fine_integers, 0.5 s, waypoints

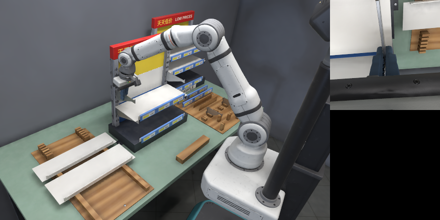R 673 57 262, 16 -4 -99, 21 98 0, 2. Base. Camera -20 883 937, 40 -72 -57, -84 -53 8
67257,5739,26182,3118,29595,-270,227,0,0,0

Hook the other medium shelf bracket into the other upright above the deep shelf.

67795,5704,25596,3116,29528,-285,26,7,0,0
